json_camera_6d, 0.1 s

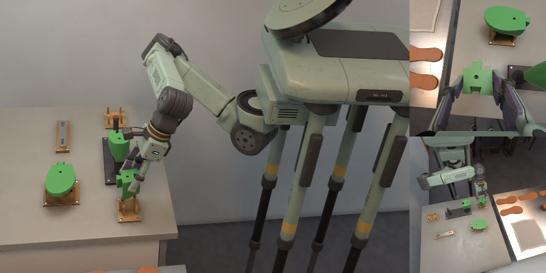R -190 108 1471, -48 77 42, -26 -58 77, 54. Base. Camera 1072, 9 -81 -58
{"arm": {"position": [-0.190, 0.108, 1.471], "rotation": [-0.836, -0.262, -0.482, -0.262, -0.581, 0.770], "gripper": 0.054}, "base": [0.000, 0.000, 0.000]}

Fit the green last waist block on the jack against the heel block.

{"arm": {"position": [-0.187, 0.073, 1.451], "rotation": [-0.819, -0.174, -0.546, -0.369, -0.569, 0.735], "gripper": 0.045}, "base": [0.000, 0.000, 0.000]}
